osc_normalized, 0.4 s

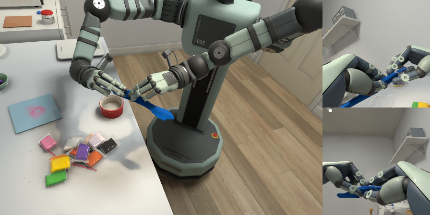R 587 -129 251, 5 98 -19, 65 11 76, 5, tips 12 25 106, 22 43 106, 6 43 106, -8 34 53. L 585 -98 249, 50 -62 -60, -78 -3 -63, 0, tips 13 -31 105, 19 -42 105, 5 -41 106, -8 -36 47. Camera 950 95 623, -68 -21 -70, -40 91 11

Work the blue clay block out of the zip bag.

[0.000, -0.025, 0.007, 0.000, 0.000, 0.000, 1.00, 0.000, 0.000, 0.000, 0.000, 0.000, 0.000, 0.000, 0.000, 0.000, 0.000, 0.000, 0.000, 0.000, 0.000, 0.000, 0.000, 0.000, 0.000, 1.00, 0.000, 0.000, 0.000, 0.000, 0.000, 0.000, 0.000, 0.000, 0.000, 0.000, 0.000, 0.000]
